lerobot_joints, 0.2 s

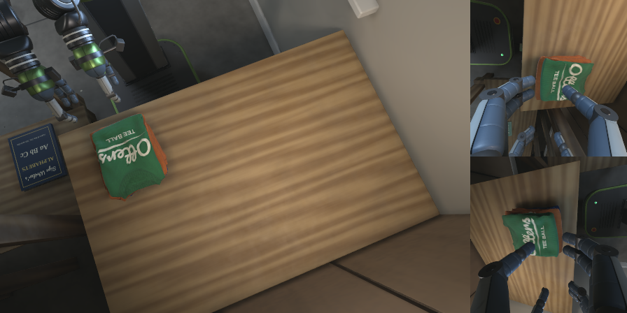R joints -16 -30 136 -18 -54 -155, 387 -170 226, 27 3 -96, -96 8 -27, 43, tips 0 -30 145, 12 29 147, -12 30 147. L joints -57 -8 120 -44 -76 -126, 385 -51 225, 28 -4 -96, 96 0 28, 43, tips 0 30 146, 12 -29 147, -12 -29 147. Torso joints 762. Base. Camera 824 96 973, -18 8 -98, 44 90 0
{"right_j1.pos": -15.7, "right_j2.pos": -29.9, "right_j3.pos": 136.5, "right_j4.pos": -18.1, "right_j5.pos": -53.6, "right_j6.pos": -155.4, "right_grip.pos": 34, "right_thumb_x.pos": 0.0, "right_thumb_y.pos": -30.3, "right_thumb_z.pos": 145.2, "right_index_x.pos": 11.5, "right_index_y.pos": 29.5, "right_index_z.pos": 146.5, "right_middle_x.pos": -11.5, "right_middle_y.pos": 29.5, "right_middle_z.pos": 146.5, "left_j1.pos": -56.6, "left_j2.pos": -8.2, "left_j3.pos": 119.9, "left_j4.pos": -44.4, "left_j5.pos": -76.1, "left_j6.pos": -126.2, "left_grip.pos": 34, "left_thumb_x.pos": 0.0, "left_thumb_y.pos": 30.4, "left_thumb_z.pos": 145.7, "left_index_x.pos": 11.5, "left_index_y.pos": -28.9, "left_index_z.pos": 146.8, "left_middle_x.pos": -11.5, "left_middle_y.pos": -29.5, "left_middle_z.pos": 146.6, "t1.pos": 762.4, "forward.pos": 0.0, "left.pos": 0.0, "turn_left.pos": 0.0}

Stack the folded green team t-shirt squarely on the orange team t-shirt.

{"right_j1.pos": -15.9, "right_j2.pos": -29.6, "right_j3.pos": 137.1, "right_j4.pos": -18.2, "right_j5.pos": -54.6, "right_j6.pos": -155.4, "right_grip.pos": 34, "right_thumb_x.pos": 0.0, "right_thumb_y.pos": -30.9, "right_thumb_z.pos": 145.0, "right_index_x.pos": 11.5, "right_index_y.pos": 29.7, "right_index_z.pos": 146.1, "right_middle_x.pos": -11.5, "right_middle_y.pos": 29.7, "right_middle_z.pos": 146.4, "left_j1.pos": -56.6, "left_j2.pos": -8.0, "left_j3.pos": 120.5, "left_j4.pos": -44.3, "left_j5.pos": -76.7, "left_j6.pos": -126.7, "left_grip.pos": 34, "left_thumb_x.pos": 0.0, "left_thumb_y.pos": 30.7, "left_thumb_z.pos": 145.6, "left_index_x.pos": 11.5, "left_index_y.pos": -29.0, "left_index_z.pos": 146.8, "left_middle_x.pos": -11.5, "left_middle_y.pos": -29.9, "left_middle_z.pos": 146.8, "t1.pos": 787.7, "forward.pos": 0.0, "left.pos": 0.0, "turn_left.pos": 0.0}
